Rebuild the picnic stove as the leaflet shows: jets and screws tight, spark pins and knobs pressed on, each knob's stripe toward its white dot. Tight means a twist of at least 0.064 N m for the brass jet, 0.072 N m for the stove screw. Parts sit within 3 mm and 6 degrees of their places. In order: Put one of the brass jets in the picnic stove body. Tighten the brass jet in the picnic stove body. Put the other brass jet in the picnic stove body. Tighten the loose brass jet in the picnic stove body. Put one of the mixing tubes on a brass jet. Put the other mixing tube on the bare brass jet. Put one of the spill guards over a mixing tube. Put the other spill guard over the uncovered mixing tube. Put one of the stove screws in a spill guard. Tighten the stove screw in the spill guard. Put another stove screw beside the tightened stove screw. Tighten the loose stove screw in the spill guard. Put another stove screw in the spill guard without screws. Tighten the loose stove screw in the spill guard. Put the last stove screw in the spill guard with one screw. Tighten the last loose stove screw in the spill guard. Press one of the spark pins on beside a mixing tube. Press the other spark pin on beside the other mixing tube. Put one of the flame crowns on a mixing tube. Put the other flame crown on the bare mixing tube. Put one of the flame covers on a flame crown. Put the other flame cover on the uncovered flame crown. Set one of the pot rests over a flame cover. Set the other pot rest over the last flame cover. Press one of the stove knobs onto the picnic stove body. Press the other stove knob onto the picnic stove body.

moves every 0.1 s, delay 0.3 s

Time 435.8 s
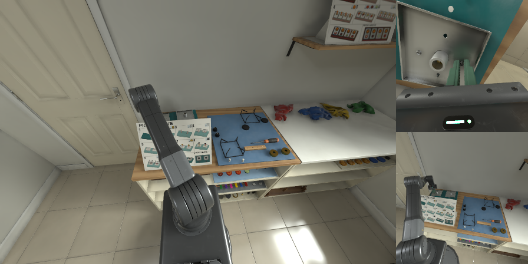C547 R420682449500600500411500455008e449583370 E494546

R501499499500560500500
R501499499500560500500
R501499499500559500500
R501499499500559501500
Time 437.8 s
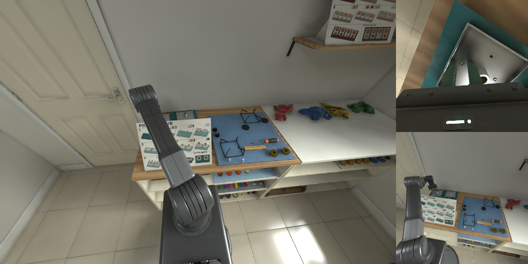C547 R420682449500600500571500570017e449583370 E494546

R501499499500461500500
R501499499501445500500
R501499500501441500500
R501498499500440500500
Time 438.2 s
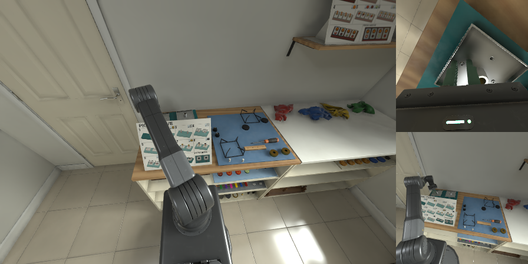C547 R420682449500600500559500581017e449583370 E494546

R501499499500440500500
R501499499500440500500
R501499499500441500500
R501499499500441500500
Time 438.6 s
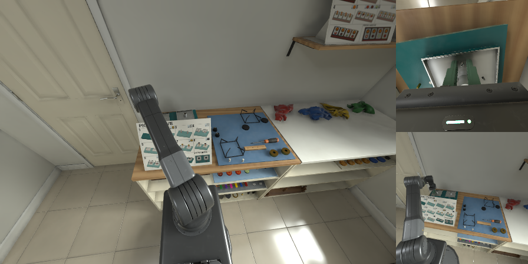C547 R420682449500600500487500599017e449583370 E494546

R502499499500440500500
R502499499500440500500
R501499499500440500500
R501499499500441500500
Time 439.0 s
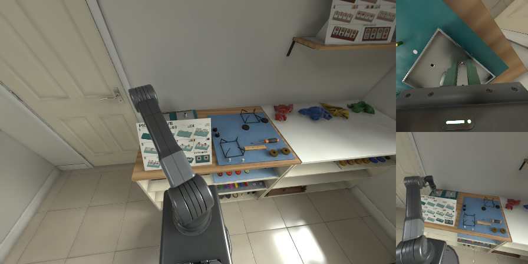C547 R420682449500600500410500544017e449583370 E494546

R501499499501441500500
R501498499501440500500
R501498499500440500500
R501499499500440500500
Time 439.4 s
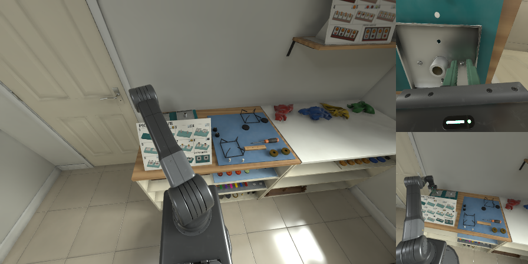C547 R420682449500600500405500469017e449583370 E494546

R501500500501440500500
R501499500501441500500
R501498499500441500500
R501499499500440500500
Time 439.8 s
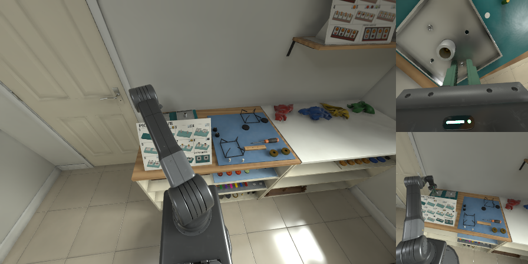C547 R420682449499600500464499407017e449583370 E494546

R501499499501440500500
R501499499501440500500
R501498499501441500483
R501499499500456500500
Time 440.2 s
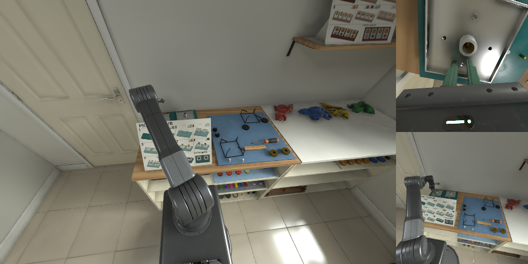C547 R420682449500600499549500413017e449583370 E494546

R501499499500479500500
hold
hold
R501499499500516500500
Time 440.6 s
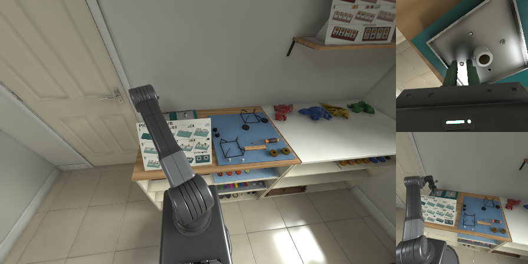C547 R420682449500600500597500474017e449583370 E494546

R501499499500539500500
R501499499500554500500
R501499499500559500500
R501499499500560500500
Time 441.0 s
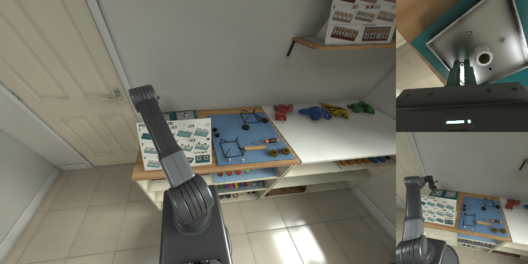C547 R420682449500600500593500463007e449583370 E494546

R501499499500560500500
R501499499500560501500
R501499499500559501500
R501499499500559500500
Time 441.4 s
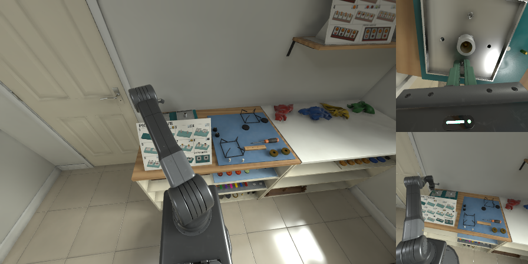C547 R420682449500600500532500405007e449583370 E494546

R501499499499560500500
R501499499500560501500
R501499499500559501500
R501499499500559500500
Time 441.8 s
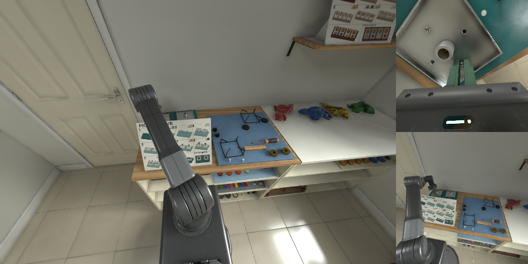C547 R420682449500600500458500409007e449583370 E494546

R501499499499560500500
R501499499500545500500
R501499499500521501500
hold
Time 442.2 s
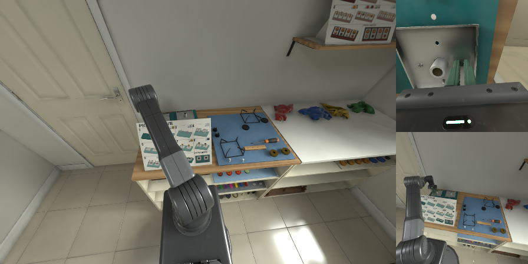C547 R420682449500600500401500486007e449583370 E494546

R501499499500500500500
hold
hold
R501499499500507500500
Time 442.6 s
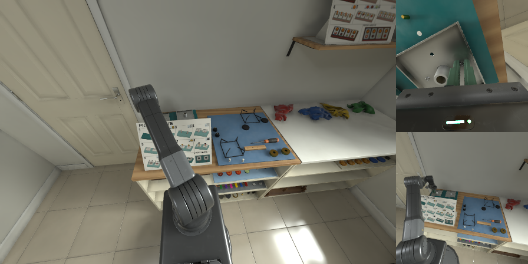C547 R420682449499600500401499516007e449583370 E494546

R501499499500518500500
R501499499500524500500
R501499499500526500500
R501499499500522501500
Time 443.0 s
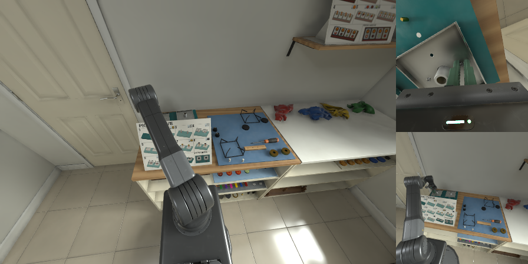C547 R420682449500600500403500523007e449583370 E494546

R501499499500515501500
R501499499500493500500
hold
hold
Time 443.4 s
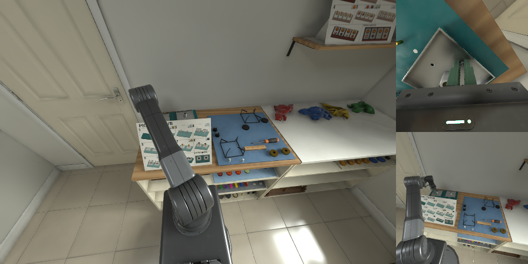C547 R420682449499600500416500554007e449583370 E494546

hold
hold
R502499499500520500500
R502499499500541500500
R502499499500550500500
